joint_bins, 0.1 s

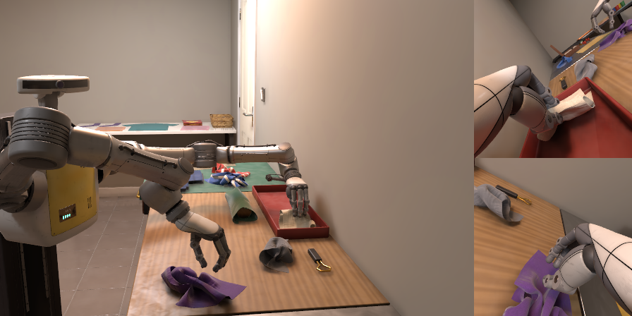R joints 111 57 -106 112 -116 51 -91, 612 -98 74, 8 8 -99, 99 8 8, 22, tips 15 31 135, 25 70 135, 7 70 135, -11 70 131. L joints 60 65 -45 57 141 -68 -74, 748 397 58, 22 -45 -86, -37 78 -50, 0, tips 16 -37 134, 25 -52 135, 9 -54 137, -11 -51 132. Torso joints 552. Base. Camera 990 -1066 571, -30 93 -21, 95 31 1

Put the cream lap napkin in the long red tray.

128 128 128 128 128 128 128 55 128 128 128 128 128 128 128 128 128 128 128 128 127 128 129 127 128 127 127 0 128 128 128 128 128 128 128 128 128 128 128 128 128 128 128 128
